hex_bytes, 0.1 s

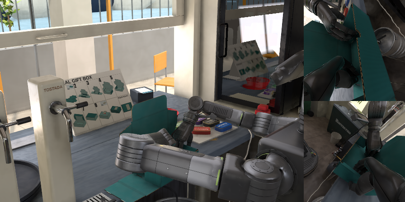R 125 695 1382, -1 100 -1, -65 -1 -76, 34, tips 16 28 123, 20 77 125, 4 77 125, -13 79 122, -28 75 109. L -29 705 1267, -49 87 9, -24 -3 -97, 0, tips 12 -40 125, 22 -52 124, 5 -52 125, -10 -43 56, -22 -41 51. Base. Camera 729, -1 31 95, 100 2 0

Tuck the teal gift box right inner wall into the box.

8047FF7FB800800800B0F8008008008008008008007F2802800800800800800800800800800800800800FFF800800800800800800800800800800800800800800800800800800
